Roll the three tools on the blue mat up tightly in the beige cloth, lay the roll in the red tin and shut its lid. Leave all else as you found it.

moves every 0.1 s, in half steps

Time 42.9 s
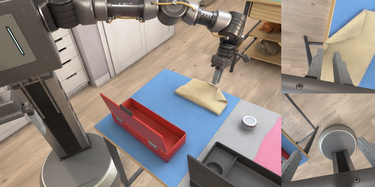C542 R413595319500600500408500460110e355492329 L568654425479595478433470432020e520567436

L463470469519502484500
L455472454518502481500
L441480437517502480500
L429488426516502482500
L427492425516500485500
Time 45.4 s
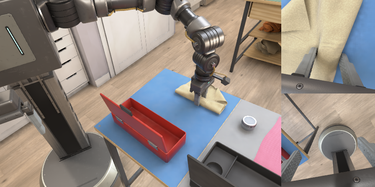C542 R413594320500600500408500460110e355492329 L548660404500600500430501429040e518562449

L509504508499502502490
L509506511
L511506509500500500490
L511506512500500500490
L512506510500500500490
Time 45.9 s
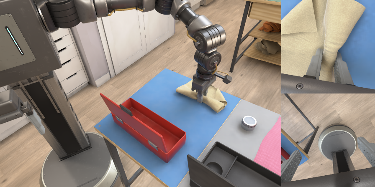C542 R413594320500600500408500460110e355492329 L549660406500600500429500429023e518562449

L509506511500500500490
L501504498499500502490
L498500496500500500490
L495494493500500500490
L495488493
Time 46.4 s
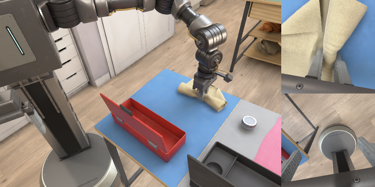C542 R413594320500600500408500460110e355492329 L551660407500600500430501429019e518562450

L498486499
L500490500
hold
hold
L498498499
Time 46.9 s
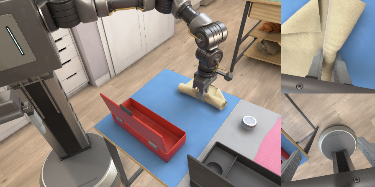C542 R413594320500600500408500460110e355492329 L551658407500600500430500429019e518561450

hold
hold
hold
hold
hold
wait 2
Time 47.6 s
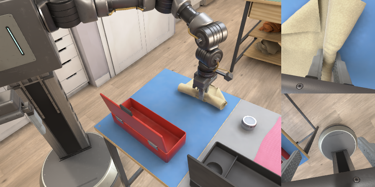C542 R413594320500600500408500460110e355492329 L551658407500600500430500429019e518561451

hold
L495482496
L491464489
L480440480
L468424470
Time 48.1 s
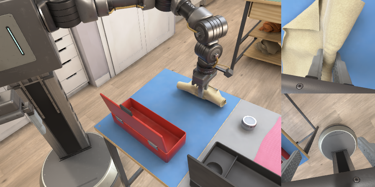C542 R413594320500600500408500460110e355492329 L548650404500600500430500429019e518560452

L457416458
L451422453
Re498500499 L449436449e505472475
Re498500499 L451448450e505462470
L451454450e503454466
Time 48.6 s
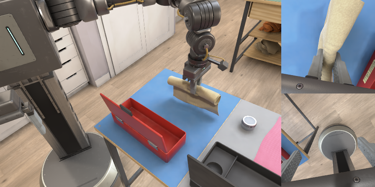C542 R413594320500600500408500460110e355492329 L537634392501600500430500429019e518554449

L442450445e504456459
L434446439e502450452
L432454435
L438468440
L452494454
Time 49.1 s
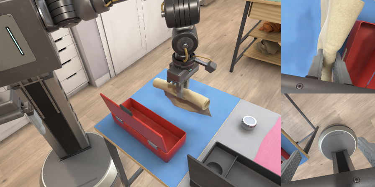C542 R413594319500600500408500460110e355492329 L521623377501600500430501429019e519543437

L472518474
L500544500
L525560524
L542568541
L549568550
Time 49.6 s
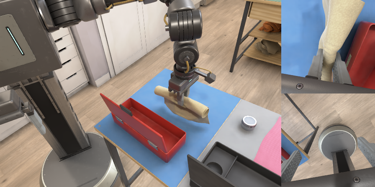C542 R413594320500600500408500460110e355492329 L525636381500600500430500429019e520547436

L556568558
L560564559
L559560561
L559556561
L556550555
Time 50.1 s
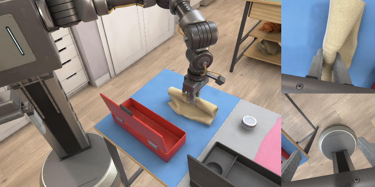C542 R413594320500600500408500460110e355492329 L538651394500600500430500429019e519555445

L549544550
L539536541
Re502500501 L531530532e498518509
L520520520e499516504
L509510511500500500533e500512503
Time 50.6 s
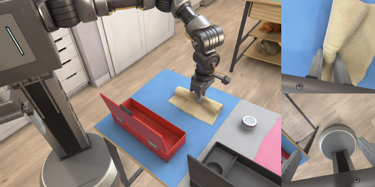C542 R413594320500600500408500460110e355492329 L547659404500600500430500429019e519559448

L503506505
hold
hold
hold
hold
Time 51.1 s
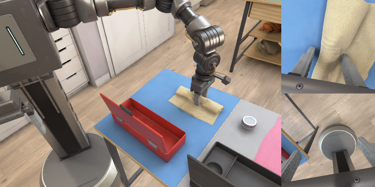C542 R413594320500600500408500460110e355492329 L548660404500600500430500429052e519560448

hold
hold
hold
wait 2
L498484499
L498468499
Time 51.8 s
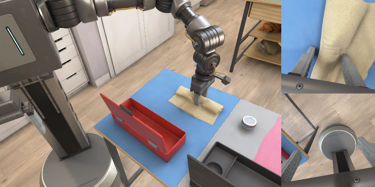C542 R413594320500600500408500460110e355492329 L548660404500600500430500429052e518560448

L491456492
L480456483500500500474
L460466463
L443484446
L435496437
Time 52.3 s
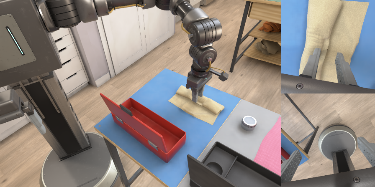C542 R413594320500600500408500460110e355492329 L541651397500600500430500429026e519558448

L440502444
L457502461
L474500478
L489500491
hold
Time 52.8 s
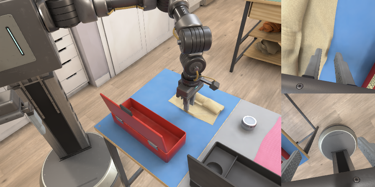C542 R413594320500600500408500460110e355492329 L532651389500600500430500429026e520558442

hold
hold
L500510503
L502522504
L503534503
L503536500
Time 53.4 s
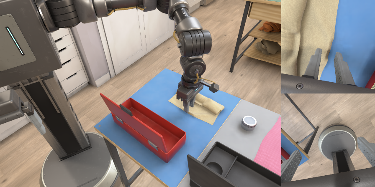C542 R413594320500600500408500460110e355492329 L532655389500600500430500429026e520559442

L500532500
L499526502
L499518502
L500510500
hold
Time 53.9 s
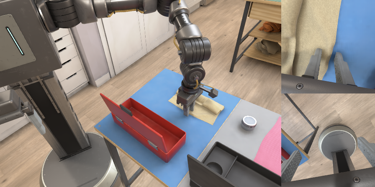C542 R413594320500600500408500460110e355492329 L532660389500600500430500429026e520560440

L500504500500500500474
hold
hold
hold
hold
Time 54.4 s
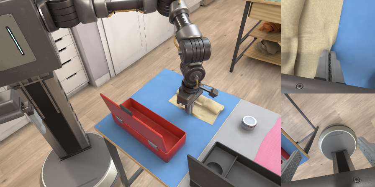C542 R413594320500600500408500460110e355492329 L532660389501600500430501429002e520560440

hold
hold
hold
L502488501495500506500
L506472505492500509500
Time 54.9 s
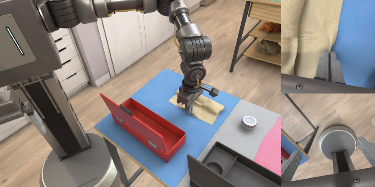C542 R413595319500600500408500460110e355492329 L533659390499600499430498429002e520560441

L514454514490500512500
L520448520486500514500
L528450532483500517500
L536458535482500519500
L540466539482500519500
